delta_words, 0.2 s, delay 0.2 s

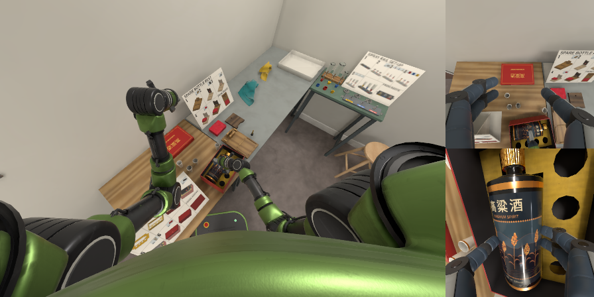R -18 922 361, -25 95 16, 80 30 -52, 66, tips 0 -42 145, 12 41 146, -12 41 146. L -250 486 450, -40 82 40, 71 0 71, 70, tips 0 44 145, 12 -43 146, -12 -42 147. Base. Camera 1783, 0 88 48, 100 0 0

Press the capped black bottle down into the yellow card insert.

R right 1 down 3 tipaway 1 tipleft 3 close 15t500504500i500497500m500497500 L away 1 open 1t500500500i500500500m500500500 B500500500
